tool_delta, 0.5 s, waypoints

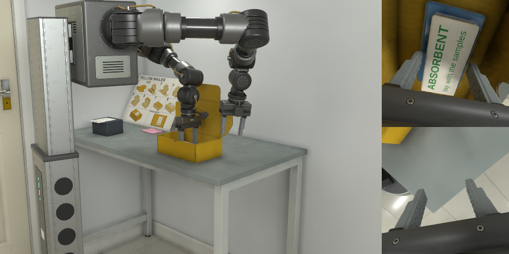R 155 378 1681, -12 98 13, 97 8 24, 60. L -12 475 1887, 0 100 0, -72 0 -69, 68. Base. Camera 525, 0 21 98, 100 0 0

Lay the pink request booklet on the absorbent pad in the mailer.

R500500500 L458501432500500500503 B500500500
